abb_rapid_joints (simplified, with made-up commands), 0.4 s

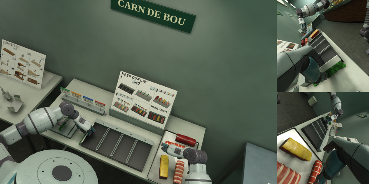R joints 40 49 -16 106 82 -71 -79, 683 -305 142, 50 2 -86, -4 100 0, 119, tips 21 -14 152, 30 130 154, 6 130 155. L joints 41 58 -33 104 94 -67 -67, 590 293 45, 13 -5 -99, -5 100 -6, 17, tips 22 -38 153, 30 -74 155, 6 -78 154. Torso joints 523. Base. Camera -109 -258 1492, 63 20 -75, 41 -90 11
T_ROB_R: MoveAbsJ [39.6,49.4,-16.2,105.7,82.0,-70.6,-78.7], v10, fine, tool0;
T_ROB_R: g_MoveTo 119.0;
T_ROB_R: Set_thumb [21.3,-13.6,151.9];
T_ROB_R: Set_index [29.9,129.6,153.6];
T_ROB_R: Set_middle [5.8,130.3,154.5];
T_ROB_L: MoveAbsJ [40.5,58.3,-33.0,104.2,93.5,-66.6,-66.6], v10, fine, tool0;
T_ROB_L: g_MoveTo 17.3;
T_ROB_L: Set_thumb [21.5,-38.3,153.1];
T_ROB_L: Set_index [29.8,-74.2,154.6];
T_ROB_L: Set_middle [5.7,-78.0,154.1];
Set_torso [523.0];
Set_base [0.0,0.0,0.0];

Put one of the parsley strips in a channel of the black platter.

T_ROB_R: Set_thumb [21.2,-13.5,151.9];
T_ROB_R: Set_index [30.0,129.5,153.6];
T_ROB_L: MoveAbsJ [44.2,58.0,-36.2,107.0,85.8,-70.0,-59.8], v40, fine, tool0;
T_ROB_L: g_MoveTo 4.5;
T_ROB_L: Set_thumb [21.6,-44.8,153.1];
T_ROB_L: Set_index [29.8,-66.2,154.7];
T_ROB_L: Set_middle [5.7,-71.5,154.1];
Set_base [0.0,-0.1,0.0];
